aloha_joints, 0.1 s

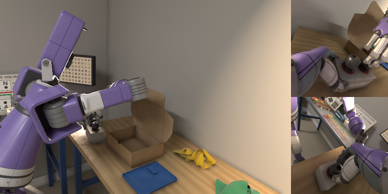R joints 134 20 -111 112 -54 40 135, 349 80 110, 1 0 -100, -44 90 0, 41, tips 15 19 125, 24 74 126, 6 74 125, -10 40 63. L joints 2 65 2 123 112 -34 5, 365 167 46, -17 -82 -54, -98 21 0, 70, tips 15 -5 125, 24 -90 126, 6 -90 125, -10 -43 55. Torso joints 411. Base. Camera -155 -968 626, 61 74 -29, 78 -62 6
[0.040, 1.136, 0.029, 2.152, 1.948, -0.599, 0.085, 0.73, 0.015, -0.005, 0.125, 0.024, -0.090, 0.126, 0.006, -0.090, 0.125, -0.010, -0.043, 0.055, 2.343, 0.358, -1.942, 1.951, -0.949, 0.704, 2.360, 0.42, 0.015, 0.019, 0.125, 0.024, 0.074, 0.126, 0.006, 0.074, 0.125, -0.010, 0.040, 0.063, 0.411, 0.000, 0.000, 0.000]

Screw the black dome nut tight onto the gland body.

[0.042, 1.136, 0.027, 2.151, 1.948, -0.600, 0.085, 0.58, 0.017, -0.037, 0.121, 0.023, -0.075, 0.126, 0.005, -0.074, 0.122, -0.010, -0.043, 0.055, 2.194, 0.255, -1.790, 1.722, -0.832, 1.119, 1.856, 0.42, 0.015, 0.019, 0.125, 0.024, 0.074, 0.126, 0.006, 0.073, 0.125, -0.010, 0.040, 0.066, 0.411, 0.000, 0.000, 0.000]
